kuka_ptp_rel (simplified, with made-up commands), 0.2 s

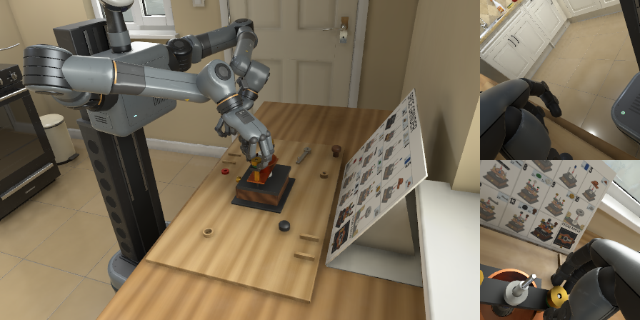R joints 112 67 -106 117 71 -66 92, 611 -128 151, 0 0 -100, 97 -23 0, 29, tips 17 25 124, 26 69 124, 6 70 125, -14 43 56. L joints 65 86 -62 136 123 -59 -54, 379 119 51, 0 1 -100, 33 94 1, 30, tips 17 -15 108, 27 -78 109, 6 -44 74, -13 -40 66. Torso joints 584. Base. Camera 1004 -777 610, -48 71 -52, 85 53 -7

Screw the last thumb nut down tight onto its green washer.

R: PTP_REL {A1 -0.23, A2 0.50, A3 0.21, A4 0.11, A5 -0.03, A6 1.08, A7 -2.39}
R: GRIP(29.1)
R: SET_ring({ring_x 0.0, ring_y -0.7, ring_z 3.5})
L: PTP_REL {A1 -0.02, A2 0.05, A3 0.01, A4 0.01, A5 0.04, A6 0.01, A7 -0.06}
L: GRIP(30.0)
